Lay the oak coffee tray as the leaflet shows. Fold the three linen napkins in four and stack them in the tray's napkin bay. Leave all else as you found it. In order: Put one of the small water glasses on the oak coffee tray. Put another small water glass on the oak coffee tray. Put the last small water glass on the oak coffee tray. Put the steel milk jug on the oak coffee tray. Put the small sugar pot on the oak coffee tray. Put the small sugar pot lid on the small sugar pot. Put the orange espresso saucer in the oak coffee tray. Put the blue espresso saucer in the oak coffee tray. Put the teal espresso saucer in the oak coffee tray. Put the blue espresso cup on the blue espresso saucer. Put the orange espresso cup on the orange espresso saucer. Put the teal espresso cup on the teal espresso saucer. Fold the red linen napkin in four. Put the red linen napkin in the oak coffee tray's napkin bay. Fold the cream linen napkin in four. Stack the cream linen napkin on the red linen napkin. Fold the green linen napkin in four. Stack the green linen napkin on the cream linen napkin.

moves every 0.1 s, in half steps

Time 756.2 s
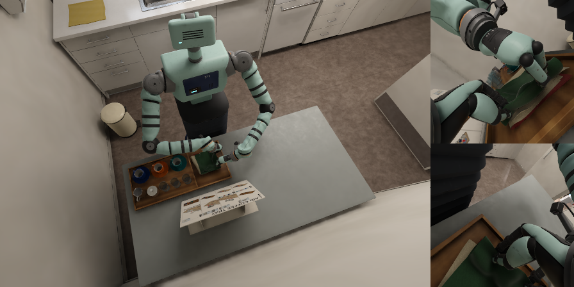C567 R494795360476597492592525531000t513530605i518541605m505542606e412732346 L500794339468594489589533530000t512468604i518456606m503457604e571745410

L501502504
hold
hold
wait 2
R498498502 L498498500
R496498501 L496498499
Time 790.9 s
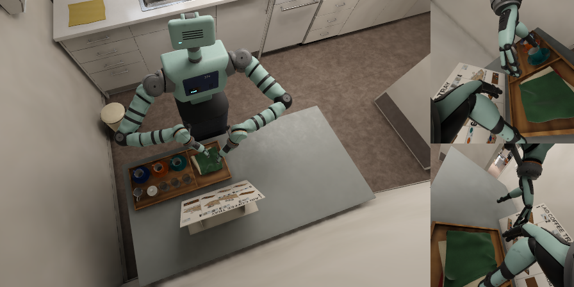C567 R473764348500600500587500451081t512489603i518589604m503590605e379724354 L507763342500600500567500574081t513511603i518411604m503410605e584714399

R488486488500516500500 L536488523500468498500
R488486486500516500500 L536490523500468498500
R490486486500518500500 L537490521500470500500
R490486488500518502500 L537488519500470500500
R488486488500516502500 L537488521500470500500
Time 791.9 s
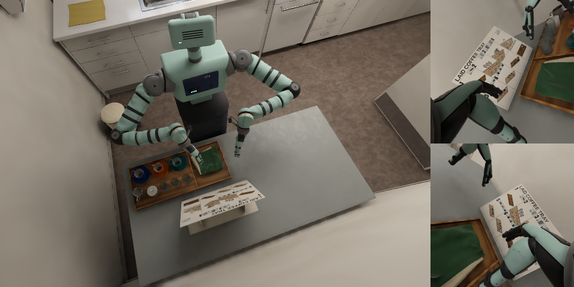C567 R467758339500600500567500426081t512489603i518589604m503590605e377719354 L527758352500600500514500599081t513511603i518411604m503410605e595710413

R493490493500512500500 L526490515500478498500
R493490495500508500500 L518492512500484498500
R494492497500506500500 L513494509500488500500
hold
hold
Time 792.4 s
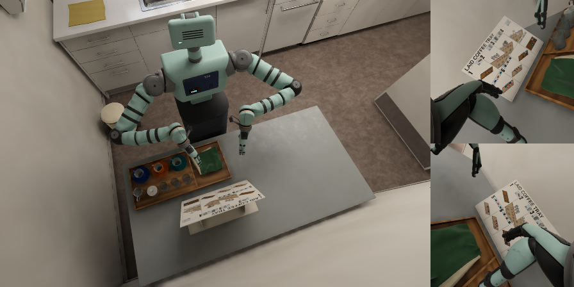C567 R466757338500600500563500422081t512489603i518589604m503590605e377718353 L531757354500600500502500600081t513511603i518411604m503410605e597709415

L500498502
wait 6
B497500500
B488500500
R499496504 L497496506 B476500500
B464500500
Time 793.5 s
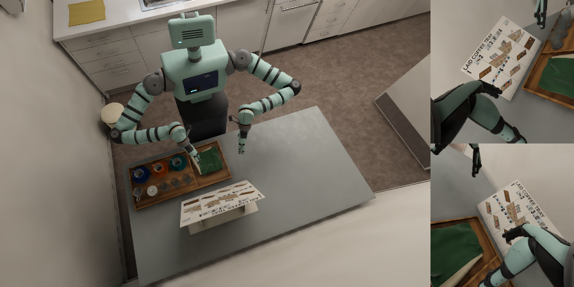C567 R465758341500600501563501422081t512489603i518589604m503590605e375718358 L530758358500600501502499600081t513511603i518411604m503410605e595709420

B453500500
B445500500
B441500500
B438500500
B439500500
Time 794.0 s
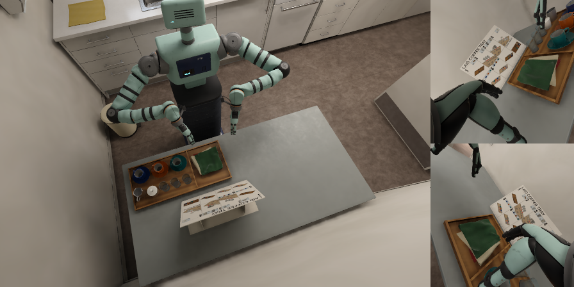C567 R455757372500600500563500422081t512489603i518589604m503590605e365718387 L520757389500600500502500600081t513511603i518411604m503410605e585709449

B443500500
B448500500
B457500501
B468500501
B480500500
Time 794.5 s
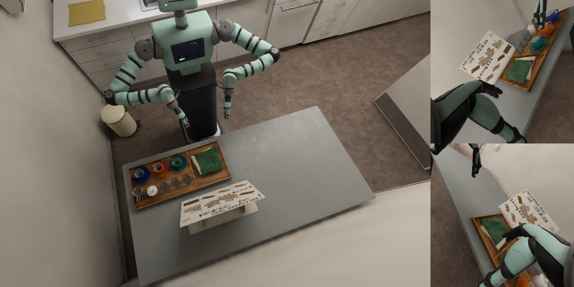C567 R446756397500600499563499422081t512489603i518589604m503590605e357718411 L511756414500600499502501600081t513511603i518411604m503410605e577709473

hold
hold
hold
hold
hold
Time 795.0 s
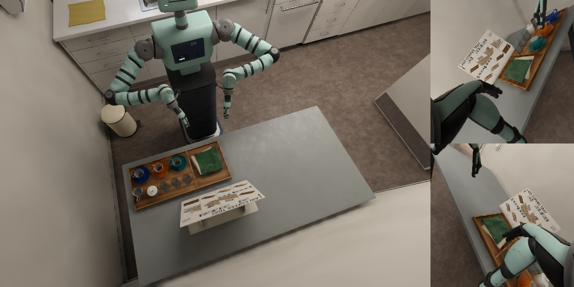C567 R446757397500600501563500422081t512489603i518589604m503590605e357718413 L511757413500600501502499600081t513511603i518411604m503410605e577709475

hold
hold
hold
hold
hold
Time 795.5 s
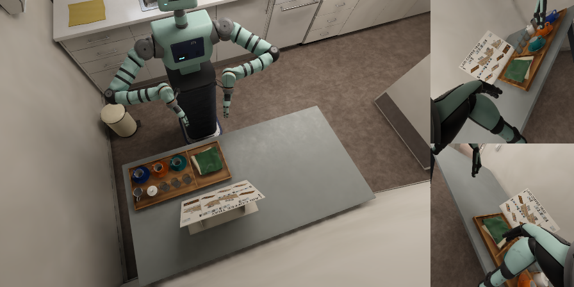C567 R446757398500600500563500422081t512489603i518589604m503590605e357718413 L511757415500600500502500600081t513511603i518411604m503410605e577709475

hold
hold
hold
hold
hold
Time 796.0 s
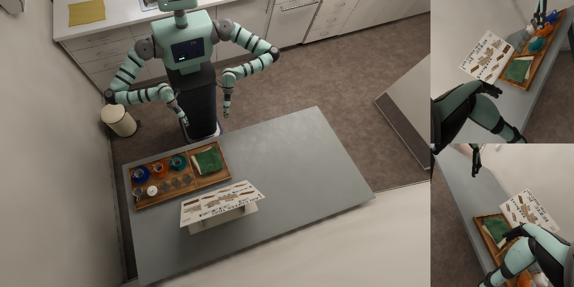C567 R446757398500600500563500422081t512489603i518589604m503590605e357718413 L511757415500600500502500600081t513511603i518411604m503410605e577709475

hold
hold
hold
hold
hold
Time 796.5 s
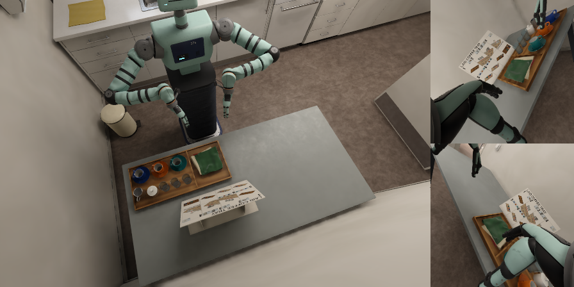C567 R446757398500600500563500422081t512489603i518589604m503590605e357718413 L511757414500600500502500600081t513511603i518411604m503410605e577709475

hold
hold
hold
hold
hold
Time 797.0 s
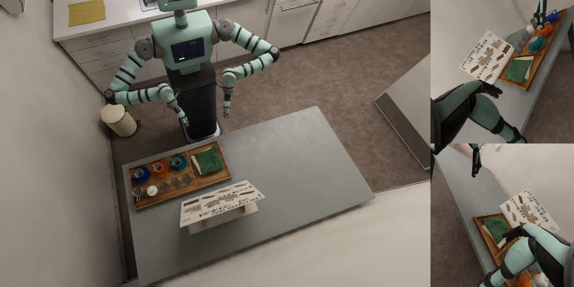C567 R446757398500600500563500422081t512489603i518589604m503590605e357718413 L511757415500600500502500600081t513511603i518411604m503410605e577709475

done
